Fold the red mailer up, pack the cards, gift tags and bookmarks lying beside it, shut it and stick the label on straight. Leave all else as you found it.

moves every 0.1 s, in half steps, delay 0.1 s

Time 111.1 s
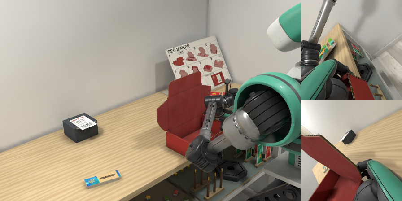C525 R551693600463521409410516540085t512497624i521596625m504597625r487597622l472596606e650658581 L575705586492599507428500431014t515468624i521439625m504438625r488439622l473435610e535666488

R512488520498500493500t484507497 Lt500496500i500505500m500504500r500505500l500506500
R526492537501502496500t500505500i500498500m500497500r500497500l500499500 Lt500496500i500503500m500504500r500501500l500505500
R545492555502504494500t511504502i500497500m500498500 Lt500501500i500499500m500505500r500500499l500500499
R562490569504506493500t514498502i500498500m500498500 Lm500505500
R572490570507508495500t511496501 Lt501492498i500504499m500501500r500502499l500501500
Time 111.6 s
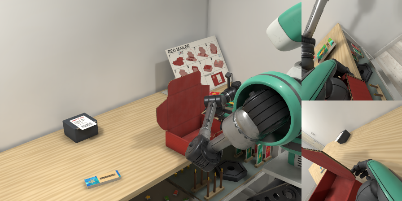C525 R557691609462522410413523542076t507504624i521594625m504595625r487595622l473593608e653654584 L574705587492599507428499431008t515466625i521442625m504443625r487441622l473440609e535666488

R578492559511506499500t505501500i500497500m500497500r500497500l499499500 Lt502477492i499512496m500503498l500501500
R578494531516502500500t502503500i500498500m500499500r500495500 Lt504465484i499519493m501506496r500504499
R574490504520496501500t501516500i500492500m500496500e575484500 Lt505464481i499519491m501510494r501504499l500502500
R573488475524490499500t501501500i500499500m500499500 Li499521490m501511494
R566486458524486499500t501511500i500493500m500495500 Lt504466482r501504498
